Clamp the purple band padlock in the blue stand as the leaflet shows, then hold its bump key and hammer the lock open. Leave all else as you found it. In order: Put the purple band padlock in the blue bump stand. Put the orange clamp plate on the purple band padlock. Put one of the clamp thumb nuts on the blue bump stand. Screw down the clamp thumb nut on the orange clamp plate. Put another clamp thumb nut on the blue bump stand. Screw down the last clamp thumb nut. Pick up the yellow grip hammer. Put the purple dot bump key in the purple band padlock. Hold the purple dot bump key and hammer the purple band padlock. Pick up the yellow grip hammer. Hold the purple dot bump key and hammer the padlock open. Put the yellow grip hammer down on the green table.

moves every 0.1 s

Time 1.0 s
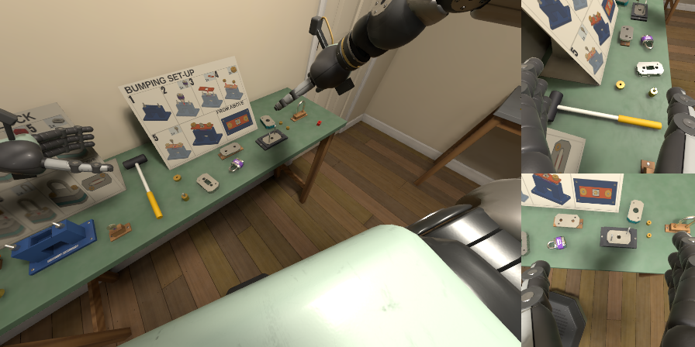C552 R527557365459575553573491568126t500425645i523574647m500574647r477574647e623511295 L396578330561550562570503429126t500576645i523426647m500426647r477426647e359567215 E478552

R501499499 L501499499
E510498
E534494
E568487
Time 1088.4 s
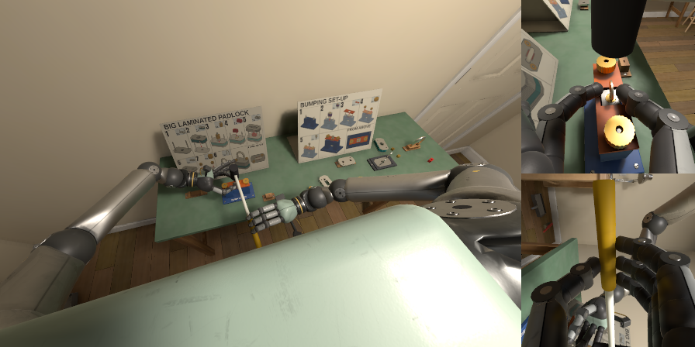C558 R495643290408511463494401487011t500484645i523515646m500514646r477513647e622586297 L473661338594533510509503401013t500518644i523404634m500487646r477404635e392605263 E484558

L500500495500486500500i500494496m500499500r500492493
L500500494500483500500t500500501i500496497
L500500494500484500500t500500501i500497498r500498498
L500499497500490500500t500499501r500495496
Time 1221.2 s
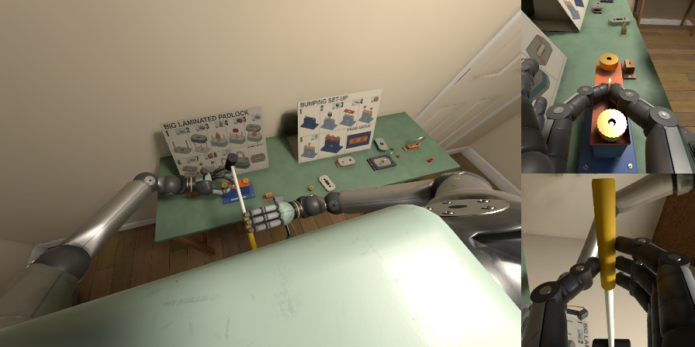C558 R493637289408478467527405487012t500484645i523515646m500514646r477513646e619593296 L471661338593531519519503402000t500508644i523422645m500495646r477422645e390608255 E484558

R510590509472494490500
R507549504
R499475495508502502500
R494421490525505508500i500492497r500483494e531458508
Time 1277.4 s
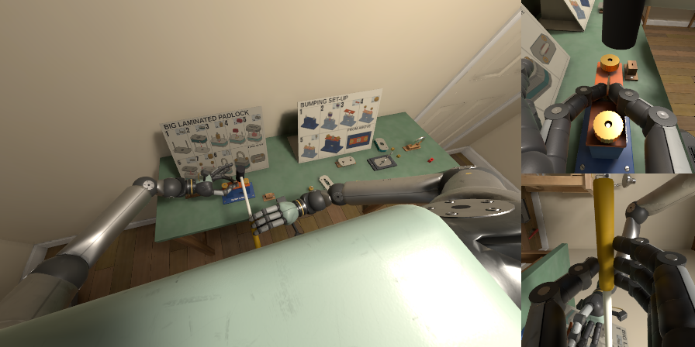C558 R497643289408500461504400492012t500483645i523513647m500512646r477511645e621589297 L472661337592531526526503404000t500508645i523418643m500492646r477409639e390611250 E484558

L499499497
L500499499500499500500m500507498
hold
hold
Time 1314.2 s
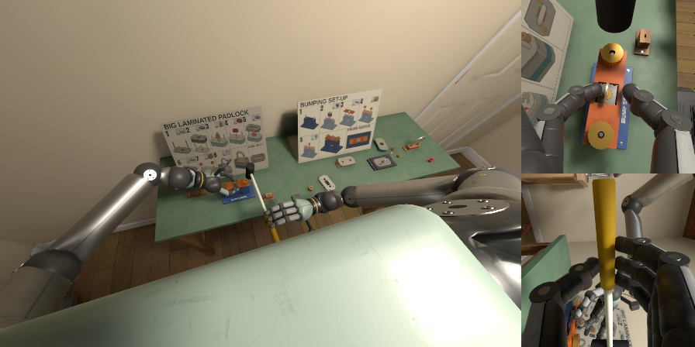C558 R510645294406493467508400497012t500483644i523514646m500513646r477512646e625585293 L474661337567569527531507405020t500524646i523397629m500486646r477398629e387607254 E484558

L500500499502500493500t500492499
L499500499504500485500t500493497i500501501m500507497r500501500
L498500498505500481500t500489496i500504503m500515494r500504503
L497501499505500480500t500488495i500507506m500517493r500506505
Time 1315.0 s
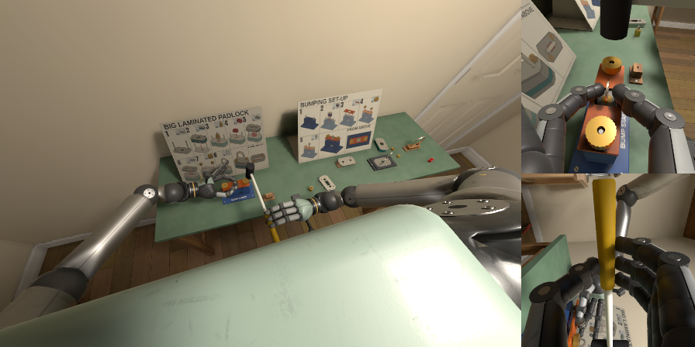C558 R510645294406493467508400497012t500483644i523514646m500513646r477512646e625585293 L473661337589531533533503406009t500514644i523399631m500487646r477398630e390613244 E484558

Lm500496501
Lm500499500
Lm500502499
L500499499500500499500
hold
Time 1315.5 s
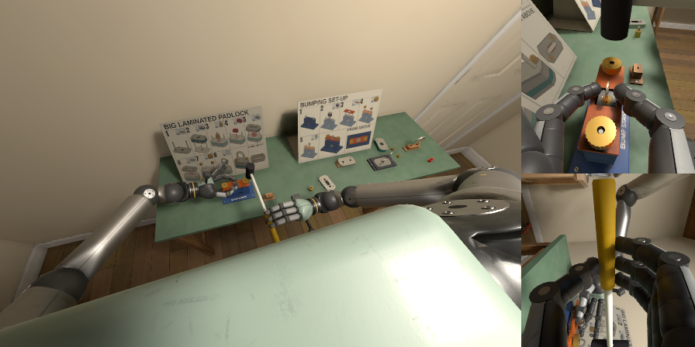C558 R510645294406493467508400497012t500483644i523514646m500513646r477512646e625585293 L473661337589530533533503406012t500515645i523398629m500485647r477397629e390614244 E484558

hold
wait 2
L497499499500500501500
L495499499
L496499499
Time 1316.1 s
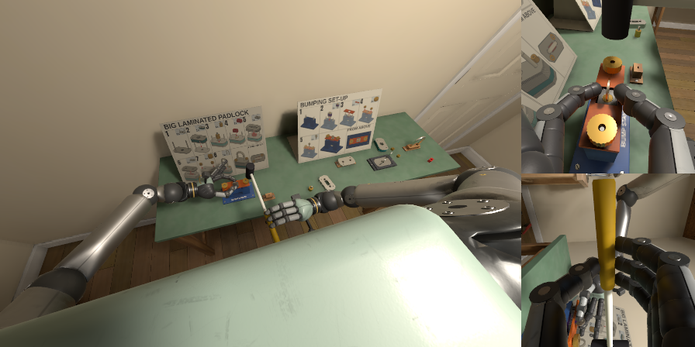C558 R510645294406493467508400497012t500483644i523514646m500513646r477512646e625585293 L472661337589531533533503406012t500515645i523398629m500485646r477397629e389613244 E484558

L498500499
hold
hold
Lt500499500m500501500
Lt500496500m500505500
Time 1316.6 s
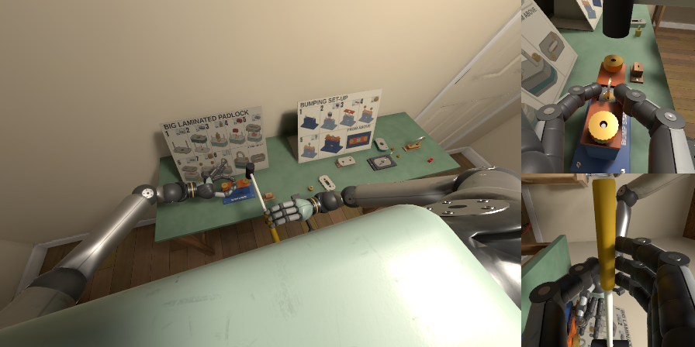C558 R510645294406493467508400497012t500483644i523514646m500513646r477512646e625585293 L472661337589531533533503406011t500515645i523398629m500486646r477397629e389613244 E484558

hold
Lt500496500m500505500
Lt500496500m500505500
Lt500496500m500505500
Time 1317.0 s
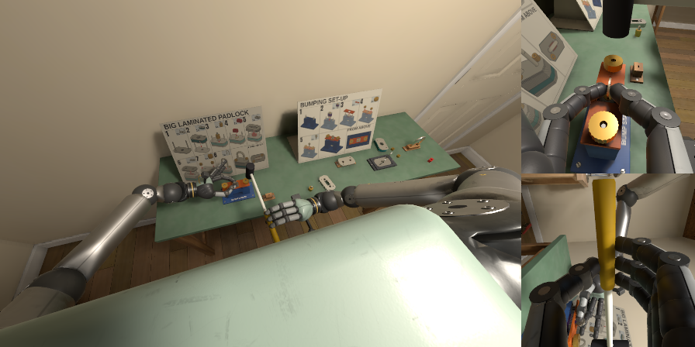C558 R510645294406493467508400497012t500483644i523514646m500513646r477512646e625585293 L472661337589531533533503406001t500510645i523398629m500492647r477397629e389613244 E484558

Lt500496500m500505500
Lt500497498m500506497
Lt500489494i500503503m500518490r500503502
Lt500481489i500506505m500529481r500506505
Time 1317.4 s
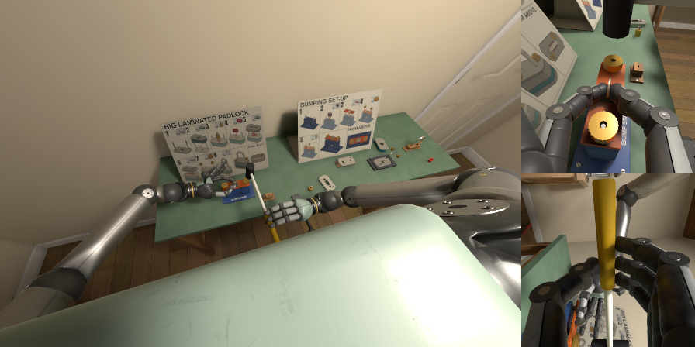C558 R510645294406493467508400497012t500483644i523514646m500513646r477512646e625585293 L472661337589531533533503406000t500509644i523399631m500494646r477400631e389613244 E484558

Lt500480488i500506505m500531479r500506505
Lt500480489i500506505r500506505
Li500506505m500530480r500506505
R498499498 Li500507505r500507505
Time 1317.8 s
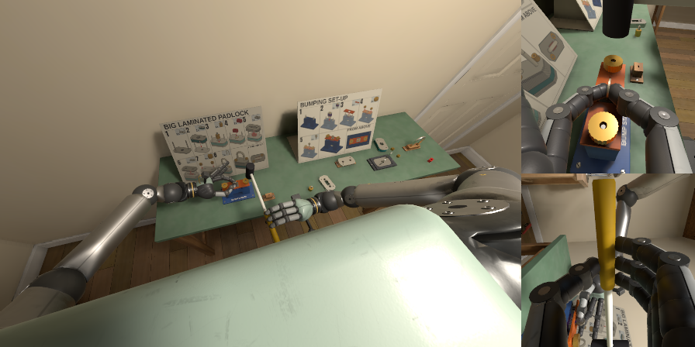C558 R510645294406493467508400497012t500483644i523514646m500513646r477512646e625585293 L472661337589531533533503406000t500508643i523406637m500495646r477406637e389613244 E484558

R492497496502500502500 Lr500507504
R485496494504500504500
R480496492505500504500 Li500504502r500505503
R477497491505501504500 Li500504503r500507504
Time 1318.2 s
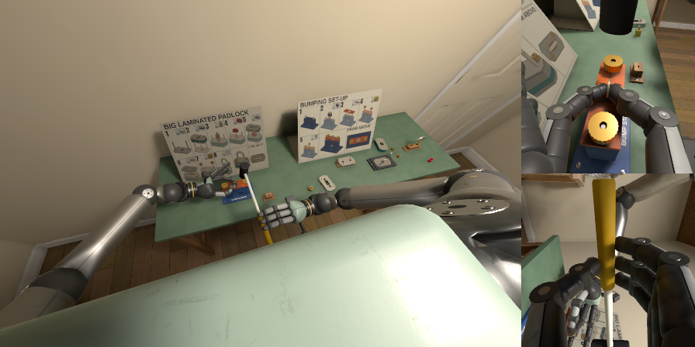C558 R503644292406490467513401492012t500483644i523514646m500513646r477512646e623588294 L472661337589531533533503406000t500508643i523412641m500495646r477414641e389613244 E484558

R479499493502501503500 Li500505503r500507504
R481500494500500503500
R484501495 Li500500499
R488501496500500501500 Li500500499
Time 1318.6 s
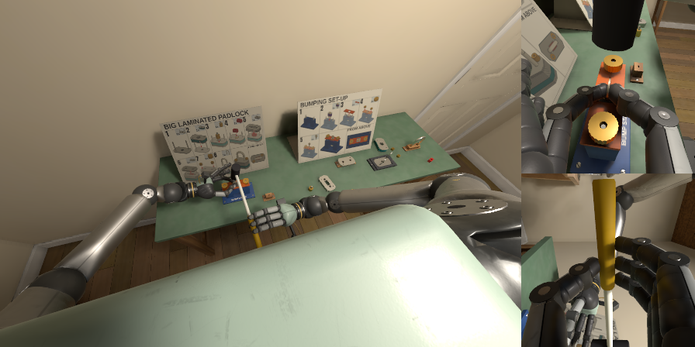C558 R495644290407487467517402492012t500483644i523514646m500513646r477512646e619594295 L472661337589531533533503406000t500508643i523416642m500495646r477420644e389613244 E484558

R494500497e495503504 Li500502501r500501500
Li500505503
Li500506503r500502500
Li500503501r500502501
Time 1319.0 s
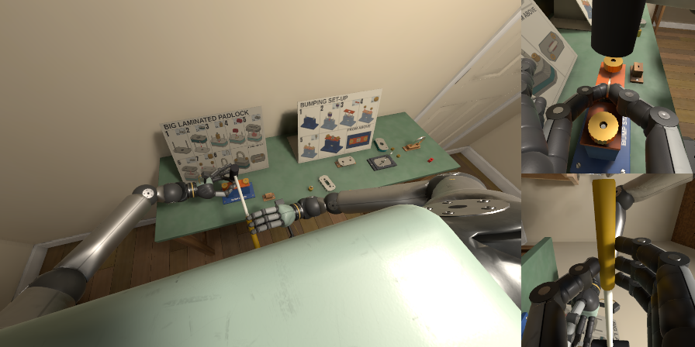C558 R494644290407487467517402493012t500483644i523514646m500513646r477512646e618595296 L472661337589531533533503406000t500508643i523421645m500495646r477422645e389613244 E484558

hold
R499499499 Li500501500
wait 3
L499499499500504500500
L499499500500508500500
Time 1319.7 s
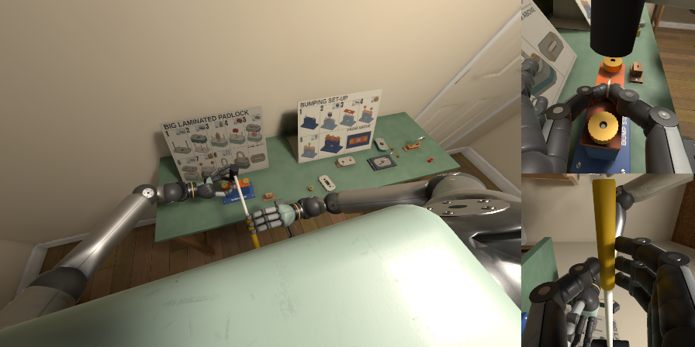C558 R494644290407487467517402493012t500483644i523514646m500513646r477512646e618595296 L472661337590531531531503405000t500508643i523422645m500495646r477423645e389613246 E484558

hold
hold
hold
hold
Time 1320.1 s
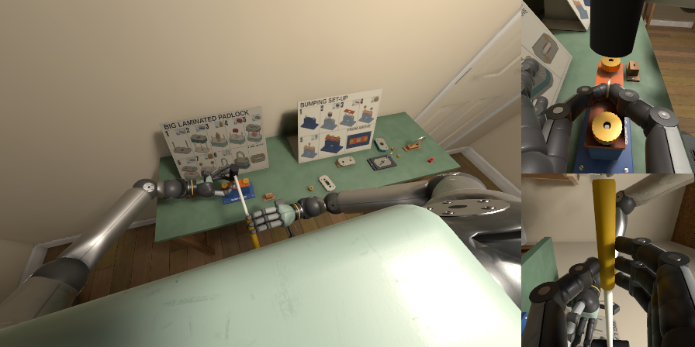C558 R494644290407487467517402493012t500483644i523514646m500513646r477512646e618595296 L472661337591531526527503404000t500508643i523422645m500495646r477423645e390611249 E484558

L499499499500504500500
L499499500500507500500
hold
hold
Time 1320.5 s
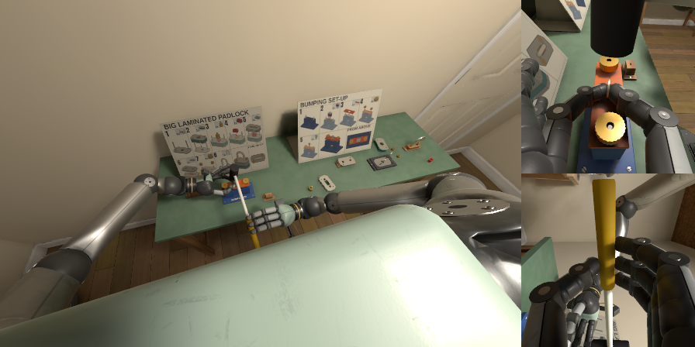C558 R494644290407487467517402493012t500483644i523514646m500513646r477512646e618595295 L472661337593531521521503402000t500508643i523422645m500495646r477423645e390610253 E484558

hold
R500477494507502504500
R498454491514503507500
R488439492519504507500
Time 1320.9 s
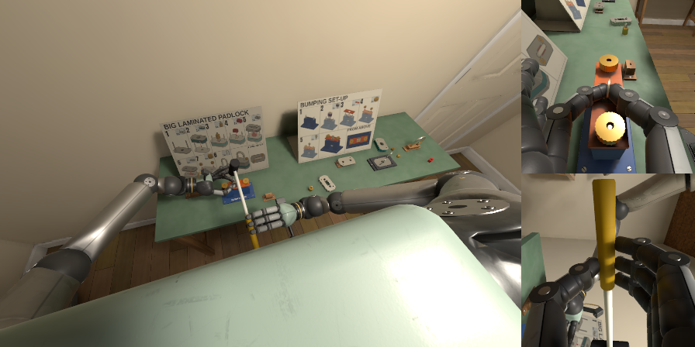C558 R494634288407485468521404483012t500483645i523514646m500513646r477512646e621590295 L472661338593531521521503402000t500508643i523422645m500495646r477423645e390610253 E484558

R480440495520504507500
R488477496508501503500
R500522498493498498500
R511563504480496494500i500489496m500488495
